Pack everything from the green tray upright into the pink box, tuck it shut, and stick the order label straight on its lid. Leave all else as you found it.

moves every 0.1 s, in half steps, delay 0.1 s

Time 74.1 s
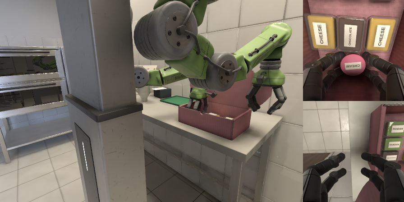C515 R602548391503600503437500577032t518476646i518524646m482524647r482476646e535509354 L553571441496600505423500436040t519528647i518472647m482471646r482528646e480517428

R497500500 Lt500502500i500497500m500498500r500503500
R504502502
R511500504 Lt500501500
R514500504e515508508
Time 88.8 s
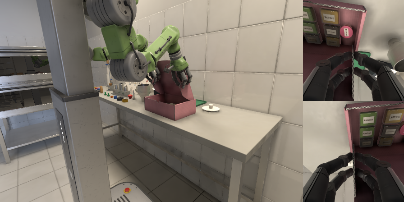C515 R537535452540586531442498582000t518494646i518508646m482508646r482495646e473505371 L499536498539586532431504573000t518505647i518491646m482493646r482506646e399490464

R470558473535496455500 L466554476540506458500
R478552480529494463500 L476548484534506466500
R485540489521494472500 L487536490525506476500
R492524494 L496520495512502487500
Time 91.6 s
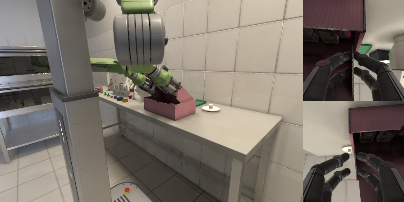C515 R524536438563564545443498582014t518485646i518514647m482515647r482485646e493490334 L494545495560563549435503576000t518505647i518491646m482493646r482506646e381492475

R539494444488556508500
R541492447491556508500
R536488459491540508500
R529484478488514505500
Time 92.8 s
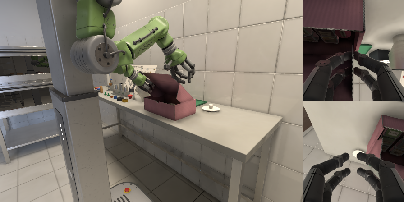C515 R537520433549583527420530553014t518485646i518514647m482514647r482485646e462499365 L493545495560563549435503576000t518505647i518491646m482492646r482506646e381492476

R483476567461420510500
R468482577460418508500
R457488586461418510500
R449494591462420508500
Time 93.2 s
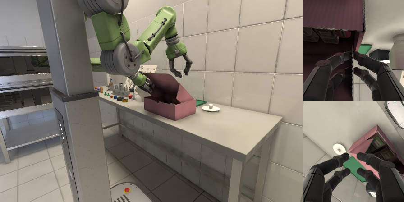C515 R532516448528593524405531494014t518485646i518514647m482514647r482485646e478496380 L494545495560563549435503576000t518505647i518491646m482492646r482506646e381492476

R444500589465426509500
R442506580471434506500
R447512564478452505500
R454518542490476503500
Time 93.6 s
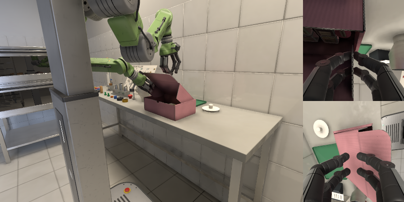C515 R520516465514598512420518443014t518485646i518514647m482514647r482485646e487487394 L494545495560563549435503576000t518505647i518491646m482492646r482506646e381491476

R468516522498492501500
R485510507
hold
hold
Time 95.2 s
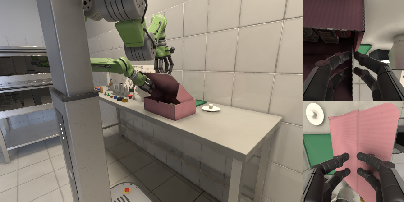C515 R515519469513599510424516438014t518485646i518514647m482514647r482485646e487488395 L493545495560563549435503576001t518507647i518490647m482490647r482508646e381491476

Li500497500m500498500r500502500
Lt500509499i500492500m500492500r500508500
Rm500501500 Lt500516499i500487500m500487500r500513500
Lt500522498i500484500m500483500r500518500
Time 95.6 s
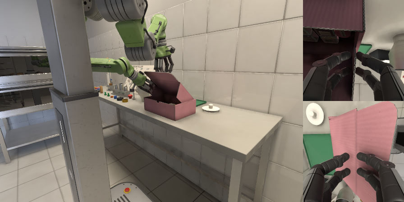C515 R515519469513599510423516438014t518485646i518514647m482514647r482485646e487488395 L494545495560563549435503576018t518517646i518483646m482483646r482515646e381492476

Lt500518499i500482500m500482500r500519500
Lt500515500i500481500m500482500r500519500
Lt500513501i500481500m500482500r500519500
Lt500515501i500481500m500481500r500519500
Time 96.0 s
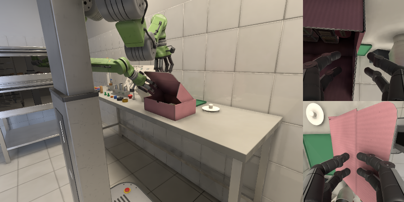C515 R515519469513599510423516438014t518485646i518514647m482514646r482485646e487488395 L494545495560563549435503576062t518539646i518460646m482462647r482538646e381492476

Lt500516501i500482500m500481500r500519500
Lt500516500i500483500m500483500r500517500
Li500490500m500490500r500510500
Li500497500
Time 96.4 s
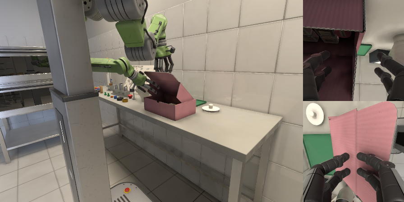C515 R515519469512599510423516438014t518485646i518514647m482514646r482485646e487488395 L494545495560563549435503576102t518558647i518440647m482441647r482559647e381492476

hold
hold
Rm500502501
hold
hold
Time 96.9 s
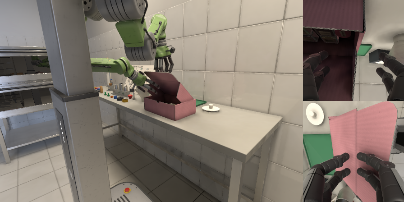C515 R515519469513599510423516438014t518485646i518514647m482515647r482485646e487488395 L494545495560563549435503576103t518560646i518440647m482440647r482559647e381492476

L492492494e494502508
L477480483500502500500e483498530
L464468473e477496553
L460462468
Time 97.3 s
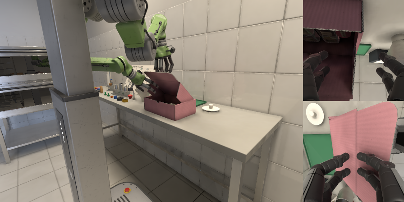C515 R515519469512599510424516438014t518485646i518514647m482516647r482485646e487489395 L490542492561563549436503576103t518560646i518440647m482440647r482559647e378491481

Rm500500499 L456464479500496503500
L454474502500488506500
L451484526499478508500
L447492545498468513500
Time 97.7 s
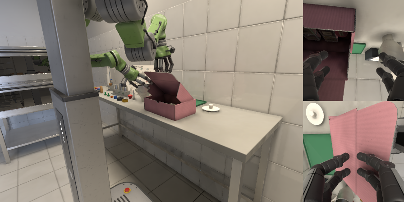C515 R515519469512599510423516438014t518485646i518514647m482515646r482485646e487489395 L480536492555565552430502571103t518560646i518440647m482440647r482559647e376490491

R500500497 L451494557496466514500
L470492560493470514500
L497492558488480513500
Rm500500501 L525492555482496516500
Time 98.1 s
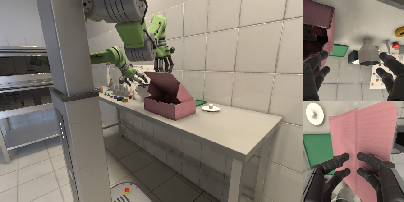C515 R515519469513599510423516438014t518485646i518514647m482515646r482485646e487489395 L473535504537573558417498556103t518560646i518440647m482440647r482559647e373491471

L542492553477508517500
R499504496 L555492556476514518500
R484516487502500499500 L579496556470516520500
R465532474 L603500554464518525500
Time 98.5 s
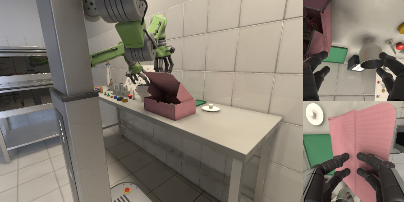C515 R514520468513599510423517438014t518485646i518514647m482514647r482485646e487490394 L484535515531586541422498563103t518560646i518440647m482440647r482559647e398500456

R451546463503500497500i500501500 L618504544462520527500
R444556456503500495500m500502500 L622508530462522527500
R443562454505500493500 L624514516464520525500
R447566456506500495500m500503501 L623518503468516522500
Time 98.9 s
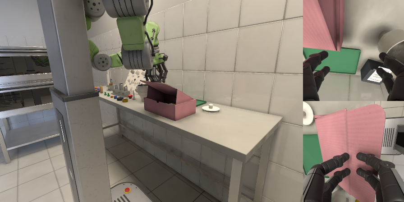C515 R503531460517598513424521438013t518485646i518514646m482513646r482485646e485497380 L509537521517598513432502573103t518560646i518440647m482440647r482559647e435498475

R454570461505500496500i500502500 L619526483473514518500
R462572467503500497500i500503501m500503501 L610536459479510512500
R467572473505500496500i500502501m500503501 L598546436488506508500
R472568479506500495500 L582552420496502501500
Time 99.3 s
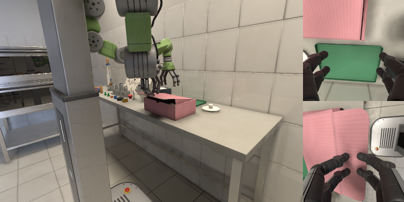C515 R495546453520597516425526439014t518485646i518515646m482515646r482485646e489502368 L532543515506600497437506578103t518560646i518440647m482440647r482559647e458491485

R477558483508500491500m500503501 L560556423
R483552486511500485500 L541558434
R488552492516500481500 L516556457
R489554493517500480500i500501500 L496554474
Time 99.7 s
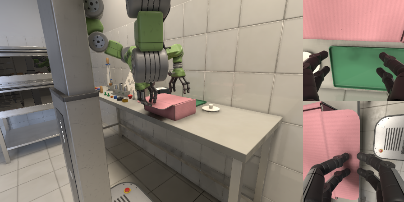C515 R492557451529593523428538442013t518485646i518514646m482517647r482485646e496504363 L542554502507600497438507578103t518560646i518440647m482440647r482559647e464492481

R488552492517500480500m500499499 L486540486
R485550489514500483500 L484526490
R487546490510500487500i500498499m500497499 L489512493
R491532492506500492500t500504499i500493498m500493498r500505498
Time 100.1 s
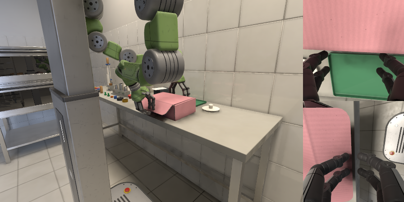C515 R490566449541585533434552446015t518485646i518515646m482515646r482485646e505505364 L540560500507600497437507578103t518560646i518440647m482440647r482559647e461495480

R500496500t500507498i500488496m500488496r500510496
R509458508502500499500t500507497i500488495m500488495r500510496
R520440517497500503500t500495502i500506502m500505502r500493503
R529438525494500508500t500490504i500509503r500487506
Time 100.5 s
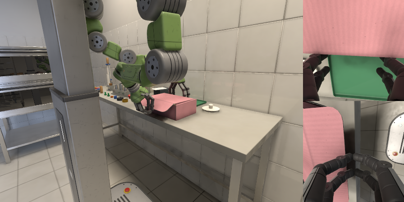C515 R491562450541585534434553447000t518493643i518507644m482509644r482495642e505504363 L540560500508600497437507578103t518560646i518441647m482440647r482559647e461495480

R538448536489502512500t500488505r500485506
R546458542486502514500t500489504r500485506 L492500496i500499499
R548472544486500514500t500492503r500487504 Lt501500500
R542482538489500512500t500494502m500501500r500489503
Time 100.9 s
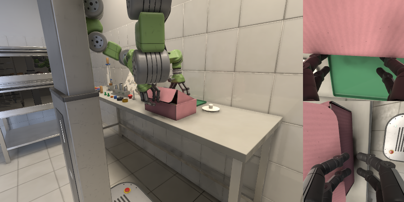C515 R500554457532591526429541443016t518482648i518515646m482514647r482485647e491505365 L540560500507600497437507578102t518560646i518441647m482440647r482559647e461495480

R528490524495500507500t500497501 Li500498500
Rt500503499r500492501e489494512
Rt500505498 Li500498500
R500496500r500495500
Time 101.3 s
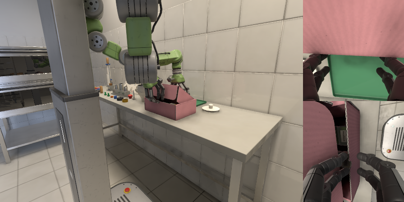C515 R503553460529593524428538442016t518483648i518515646m482515647r482482648e488504368 L540560500507600497437507578103t519560646i518441647m482440647r482559647e461495480

Rr500496500
R499496498t500498500i500503501m500503500r500494500
R483490486503500495500t500492500i500509500m500509500r500487500
R461480470508500491500t500487500i500514500m500514500r500480499 Li500497499
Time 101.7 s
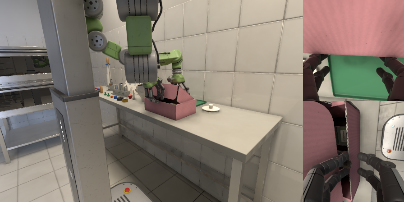C515 R502552459531592525429539442021t518481647i518518647m482518647r482479647e489504367 L540560500507600497437507578103t519560646i518440647m482440647r482559647e461495480

R447466459510500487500t500488500i500513500m500513500r500479499
R444450458509502489500r500483499
R454424471500502500500r500489499 Lt500501501
R470406486489500515500r500495499e486490527
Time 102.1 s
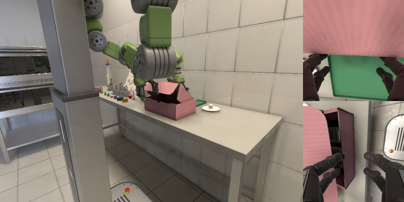C515 R492542451536589529431546444045t518469647i518530647m482531647r482460646e500500364 L540560500507600497437507578105t519560647i518439646m482440647r482559647e461495480

R494408508483500520500r500499500
R518426527483500520500r500508501 Li500499500
R550450549484502519500r500510501
R573470561487502516500r500509501 Lt500500499i500500501
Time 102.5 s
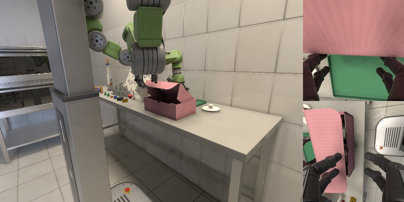C515 R495527455523596519426530440045t518469647i518531647m482531647r482464646e489498374 L540560500507600497437507578106t519561647i518438646m482440647r482559647e461495480

R576484559491500511500
R561490548495500507500 Lt500500499i500501500
R535498528502500496500r500501500 Li500502500
R511504509511500485500
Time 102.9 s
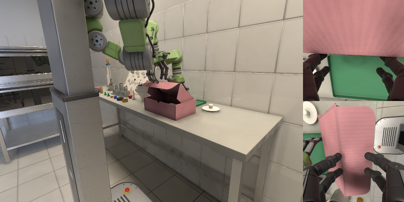C515 R508525465518597514424523439046t518469647i518531647m482531647r482469647e486496387 L540560500507600497437507578105t519560646i518439647m482440647r482559647e461495480

R497508500517500477500
R495510497522500473500
R495518497527500467500
R496526495530500461500
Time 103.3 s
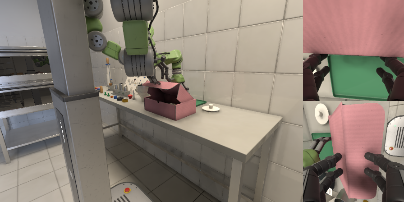C515 R508528466535589528431545444046t518469647i518531647m482531646r482469647e487502377 L539560500507600497437507578104t519560646i518440647m482440647r482559647e461495480

R503536503525500468500
R509546508517500480500
R513550512509500489500 Lt500499501
R511550509
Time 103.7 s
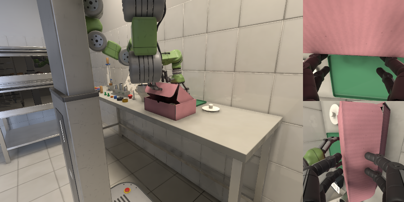C515 R510536467549578539439563451046t518469647i518531647m482532647r482469647e490505369 L540560500507600497437507578104t519560646i518440647m482440647r482559647e461495480

R504546505505500496500m500499500
R495542497505500493500
R489536491510500487500m500498500
R488530489514500483500
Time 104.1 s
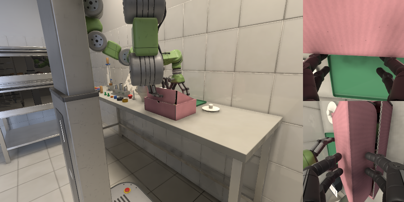C515 R510544467553574542442567454047t518469647i518531647m482532646r482469647e492506366 L540560500507600497437507578104t518560647i518440647m482440647r482559647e461495480

R491518492511498485500 Lt500499500
Rm500498500
R500500500502500499500
Ri500499500m500498500 Lt500500499
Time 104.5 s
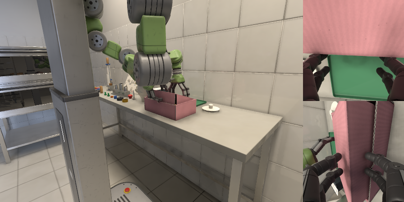C515 R509547466557568546447573457046t518469647i518531647m482532646r482469647e496506364 L540560500507600497437507578103t518560647i518440647m482440647r482559647e461495480

hold
R500500500498500501500 Lt500497500i500502500m500502500r500497500
R497502500491500511500 Lt500492500i500508500m500507500r500492500
R496504498480500522500 Lt500488500i500512500m500511500r500488500
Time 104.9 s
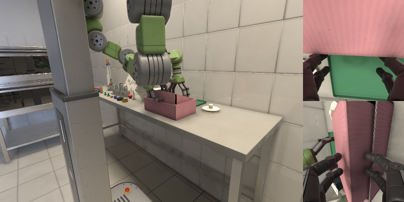C515 R509547466554571545445570455046t518469647i518531646m482531646r482469647e494506364 L540560500507600497437507578099t518557646i518442647m482442647r482556647e461495480

R495508497470502533500 Li500512500m500511500r500488500
R495510497467502538500 L498496501t500494500i500512500m500511500r500488500
R493518495470500539500m500501500 L506482508t500496500i500512500m500511499r500488500
R492524494475500532500 L514464514t500495500i500512500m500511499r500488500
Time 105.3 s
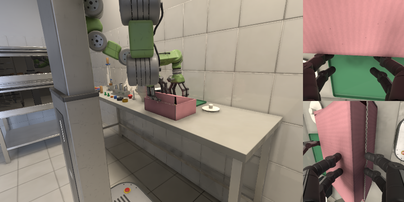C515 R507550465534590527430544444046t518469647i518530647m482530646r482468647e487507372 L540559500507600497437507578074t518547646i518457647m482456647r482541647e462494480

R493524495481500524500 L514446520t500493500i500512500m500512500r500488500
R495520497486500517500 L501438526500496500500t500492500i500512500m500512500r500495500
R495518497490500513500r500503499 L480442548499478493500t500490500i500505500m500505500r500495500
R495518497492500509500 L461452572496458485500t500488500i500505500m500505500r500496500
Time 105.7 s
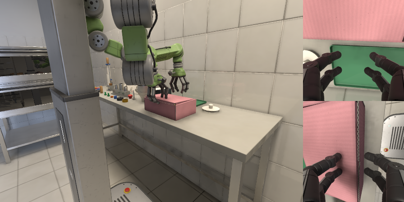C515 R506554464521596518425528440046t518469647i518530647m482531646r482467647e485507378 L541548507509600497433508574051t518537646i518469647m482469646r482532647e462490483

R496512498r500504499 L448464594494448481500t500496500i500508499m500507499r500491499
R497504500r500504500 L443470606493446480500i500502500m500502500r500498500
R497502500498500501500r500504500 L442476607493444480500t500499500i500501500r500499500
L442480607493440480500t500493499i500506499m500506499r500494499
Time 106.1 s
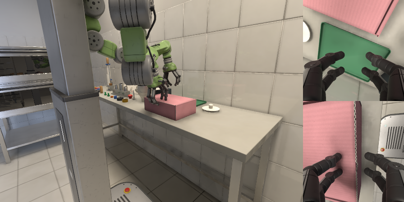C515 R506556464519597515424524439046t518469647i518530647m482531646r482468646e485507379 L530541527525597499413523543042t518532646i518473646m482472646r482527646e451492487

Rr500504500 L440484606495438478500t500498500i500499500m500499500r500501500
Rr500504500 L439486604495438478500t500498500i500501500m500502500r500499500
L435490603496440480500t500500501i500496501m500497501r500504501
L432494599496442480500
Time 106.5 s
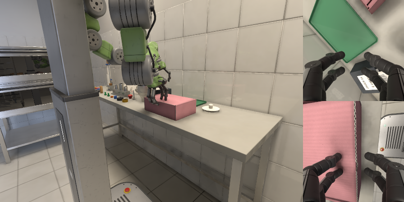C515 R506556464519597515424524439046t518469647i518530647m482531646r482469646e485507379 L518538549538592508407538501037t518528646i518474646m482474646r482525646e443493489

Rr500504500 L431502595495440478500
L432510587494442481500i500499500
L442520570497456487500
L455526552499474490500
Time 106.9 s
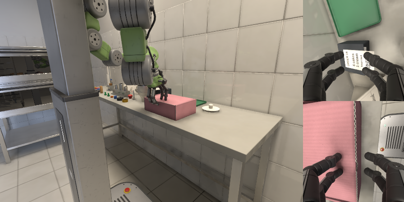C515 R506556464519597515424524439046t518469647i518530647m482531646r482469647e485507379 L505540568544587520420548466039t518528647i518472647m482473647r482527647e437495491

L466534531500488494500
L475534516
Rr500504500 L487524506
L497508500501500502500
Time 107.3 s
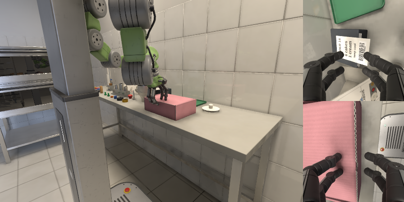C515 R506556464519597515424524439046t518469647i518530647m482531646r482469647e485507379 L500547573546586522423551462039t518528647i518472647m482473647r482527647e435497491

hold
hold
hold
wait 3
L499498496
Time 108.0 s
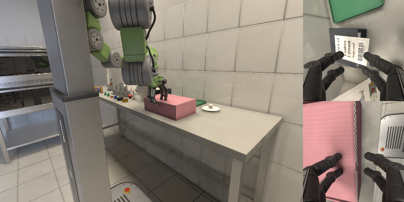C515 R506556464519597516424524439046t518469647i518530647m482531646r482469647e485507379 L500547573545587522422550462039t518528647i518472647m482473647r482527647e435497491

hold
hold
hold
L498514501498500501500
L498530504500500503500
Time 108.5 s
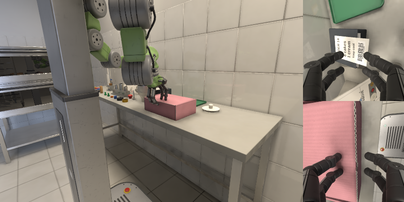C515 R506556464519597516424524439046t518469647i518530647m482531646r482469647e485507379 L500547572545587522422550462039t518528647i518472647m482472647r482527647e436497491

L497538503500500503500
L499534498
Rr500504499 L499528498
L499522498
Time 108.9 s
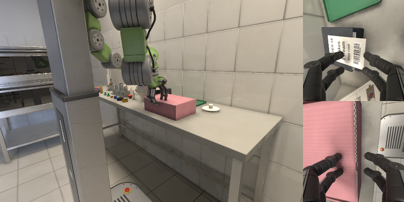C515 R506556464519597516424524439046t518469647i518530647m482531646r482469647e485507379 L500554573543588521422548461039t518528647i518472647m482472647r482527647e436499492

L501514502
L503510500
Rr500503500 L504504499
hold
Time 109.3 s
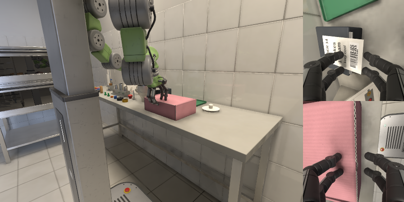C515 R506556464519597515424524439046t518469647i518530647m482531646r482470646e485508379 L501558573544587522422549461039t518528647i518472647m482472647r482527647e436499492

hold
R500502497
R500498497t500503500i500497500m500498500r500504500 Lt500497500i500503500m500503500r500497500
R500480497t500509500i500492500m500492500r500508500 Lt500494500i500505500m500505500r500494500
R503458497t500503500i500498500m500498500r500501500 L499498498i500505500m500505500
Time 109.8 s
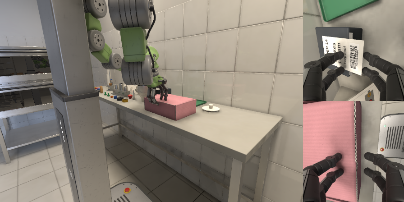C515 R506555464519597515424524439039t518472647i518528647m482528646r482473646e485507379 L501558573544587522422549461034t518525647i518475647m482475647r482525647e436499492

R519448494498500501500t500505499i500493499m500493499r500506499 Lt500494500i500505500m500505500r500494500
R539450490495500504500t500509497i500487497m500487497r500512497 Lt500494500i500505500m500505500r500494500
R571464482492500509500t500505500i500496500m500496500r500504500 L497496497t500494500i500505500m500505500r500494500
R598474477491500511500t500502501i500499501m500498501r500502501 Lt500494500i500505500m500505500r500494500
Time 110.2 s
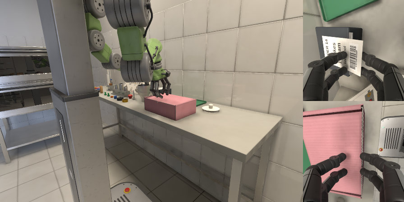C515 R514545462515598513424520438021t518481645i518518645m482518645r482482645e484505383 L501557573544587522422549461020t518517647i518480647m482481647r482518647e436499492

R613480472489500512500t500501500i500498500m500499500r500501500 L499496498t500494500i500505500m500505500r500494500
R616482473488500513500t500501500i500500501m500500501r500500501 L500496500t500494500i500505500m500505500r500494500
R614482471488500513500t500502500i500497500m500497500r500502500 L500494500t500494500i500506500m500505500r500494500
R609482473488500510500t500505499i500493498m500493498r500507498 L500494497t500494500i500506500m500505500r500494500
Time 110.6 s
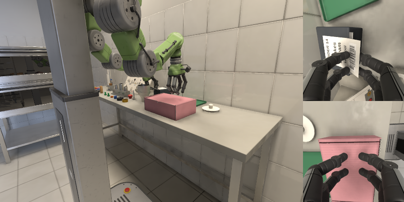C515 R537542457505600505422507437021t518481646i518518646m482519646r482481646e488501395 L501557574544587522422549461007t518509647i518486647m482486647r482511647e436499492

R586486477491500508500t500499500i500501500m500501500r500500501 L499494496t500495500i500506500m500505500r500494500
R560490484494500505500m500503501 L499496496i500501500m500503500r500495500
R529494491t500497501 Lt500497498i500507497m500505497r500495497
R509496495r500498500 L497498497t500494496i500512494m500510495r500491495
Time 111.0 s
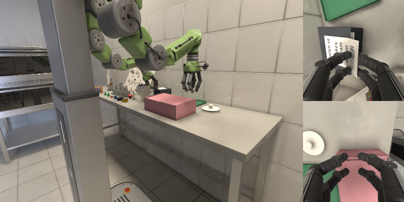C515 R550540453500600500422500437021t518481646i518518646m482519646r482482647e496497402 L501556574544587522422549461001t518505647i518488648m482489647r482506647e436499492

Lt500492495i500516492m500514493r500488493
Lt500494497i500515493
Li500514494
Lr500490495
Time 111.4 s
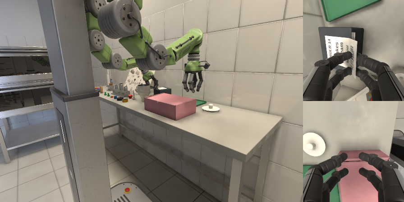C515 R550540453500600500422500437022t518481647i518519646m482519647r482481647e496497402 L501556574544587522422549461000t518503645i518490646m482490646r482504645e436499492

Lm500512495
hold
hold
R496498498
hold
